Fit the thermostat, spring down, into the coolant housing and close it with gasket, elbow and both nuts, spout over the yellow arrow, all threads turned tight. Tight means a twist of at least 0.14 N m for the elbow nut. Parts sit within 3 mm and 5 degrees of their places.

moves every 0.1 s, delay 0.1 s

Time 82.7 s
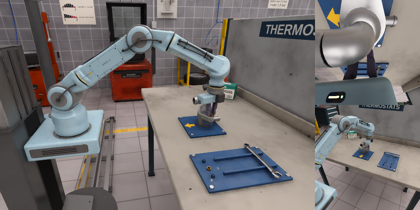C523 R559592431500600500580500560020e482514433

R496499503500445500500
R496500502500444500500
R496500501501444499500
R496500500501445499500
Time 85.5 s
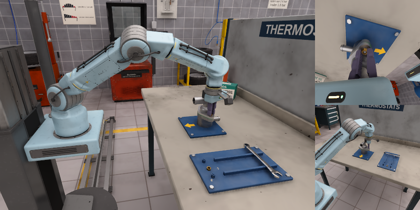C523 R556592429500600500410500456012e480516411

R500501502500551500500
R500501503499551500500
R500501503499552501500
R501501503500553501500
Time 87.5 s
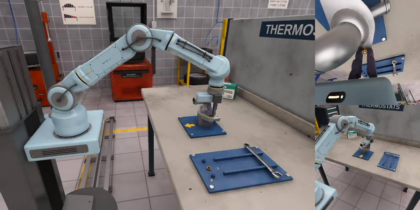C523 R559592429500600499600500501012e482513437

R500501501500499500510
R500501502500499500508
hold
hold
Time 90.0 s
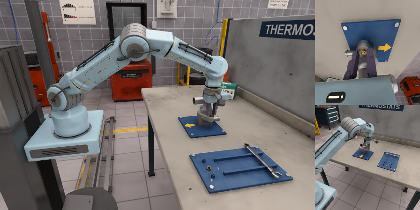C523 R555593429500600500410499457020e480516411

R504500499500461499500e503515481
R504500501500473500480
R502500502500485500500
hold
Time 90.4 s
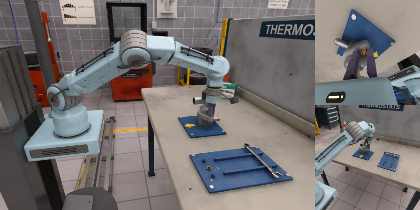C523 R556592428500600500450500413013e481521405

hold
R500500500500503500500
R499501501500520501500e499491513
R499501502500540501500e498486521
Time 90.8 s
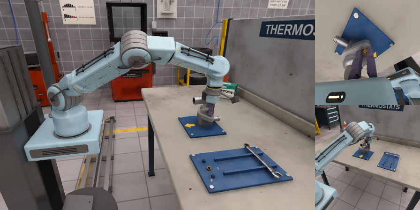C523 R556592429500600500447500415012e481519407

R499500502500549501500
R499501502500551500500
R499501502499550500500
R500501503499550501500
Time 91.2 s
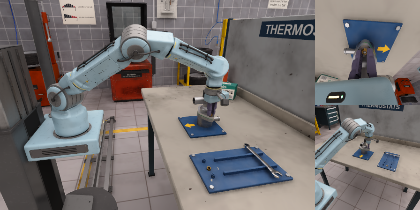C523 R556592429500600501407500464012e480516412

R500501503500551501500
R501501503500552500500
R501501503500552501500
R502501502500554501500
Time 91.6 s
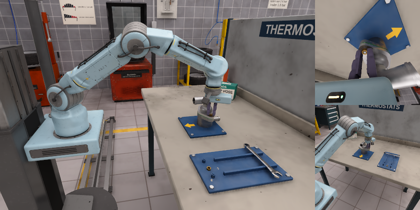C523 R556592430500600500408500539012e480514417

R502501502500553501500
R502501502500554501500e502500511
R502501501500553501500
R502501501500554501500
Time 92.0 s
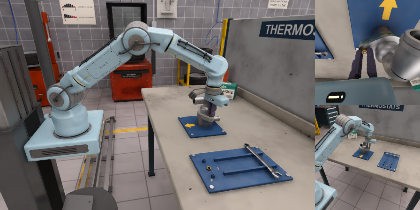C523 R557592431501600500476500597012e481512424

R502501500500555501500
R502501500500556501500
R502501499500556501500
R502501499501555501500
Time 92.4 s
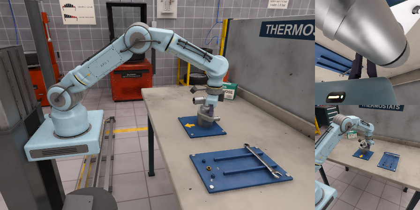C523 R558592431501600500555500583012e481513431

R501501498501556501500
R501502498500554501500
R500501499500540501500
R500501500500526501500
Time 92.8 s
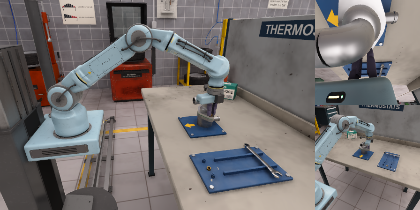C523 R559592430500600499598500518012e482513437

R500501501501512500500
R500501501
hold
hold
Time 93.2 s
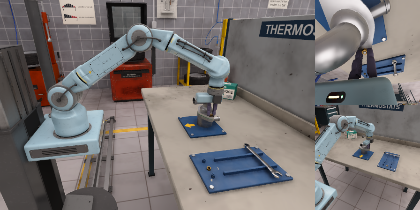C523 R559592429500600500600500501012e482514437

R500501501500499500510
R500501501500499500508e500500496
hold
hold
R500500500500494500500
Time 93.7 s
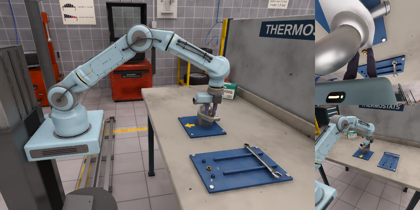C523 R559593430500600500600500502020e482514436

R501500502500474500500
R502500504500454500500
R500500504500445500500
R498500503500445500500
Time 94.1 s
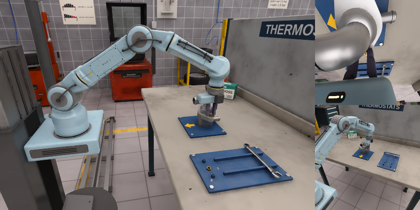C523 R559593431500600500588500547020e482514433

R497499503500444499500
R496499502500443499500
R495500501500444500500
R495500501500444500500
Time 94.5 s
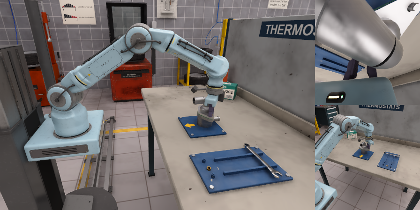C523 R558593432500600500522500598020e481513427

R496500500500446500500
R496500498500446499500e497500482
R496501497500446499500
R497500496500448500500
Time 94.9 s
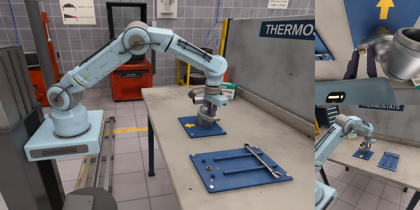C523 R556593432500600500442500582020e480513420

R498499497500448500500
R498500496500449500500
R498500495500449500500
R500500496500449500500
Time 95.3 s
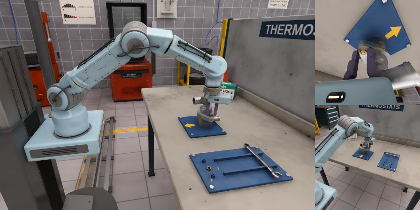C523 R555593430500600500403500525020e480513416

R501500496500450499500
R502500496501450499500e501507486
R502500496501449500500e503514479
R503500497500455500500e503517477
